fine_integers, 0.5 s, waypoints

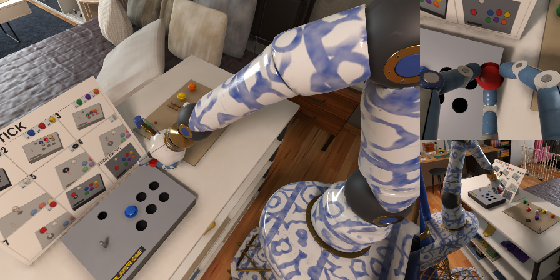R 539 159 949, 52 13 -84, -20 -94 -27, 26, tips 0 -21 146, 18 10 146, -18 11 146. Base. Camera 205 365 1505, 36 -50 -79, -80 -60 3
53855,15857,94858,-28007,3999,-7582,2603,0,-2057,14640,1839,1044,14628,-1844,1072,14616,0,0,0

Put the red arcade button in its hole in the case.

51767,23950,91122,-28368,2167,-6627,1110,0,-1634,14528,1422,751,14433,-1433,776,14416,5,13,0
